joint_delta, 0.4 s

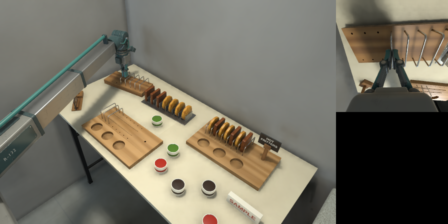R joints -24 94 257 257 0 -93 10, 939 393 853, 0 0 -100, 24 -97 0, 3. Torso joints 531. Base. Camera 224 -673 1636, 54 54 -65, 70 -71 0

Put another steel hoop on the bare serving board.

R500520501501500480500497 B500500500
